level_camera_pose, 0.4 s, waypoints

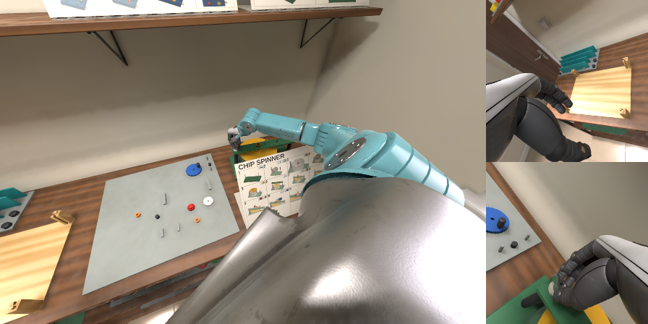R -37 535 591, 1 100 -1, -57 2 82, 9, tips 13 34 125, 24 58 125, 6 57 125. L -558 239 -122, 0 100 0, 89 0 -45, 60, tips 15 -9 125, 23 -84 126, 7 -85 126. Base. Head -49 48. Camera 703, 0 74 67, 100 0 0
R491634398501600499443502582009t500500500i500500500m500500500 L361560220500600500589500455060t500500500i500500500m500500500 B500500500 E500500

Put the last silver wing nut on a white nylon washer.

R491634398501600499452501588013t501498500i500503501m500502500 L360560220500600500589500455060
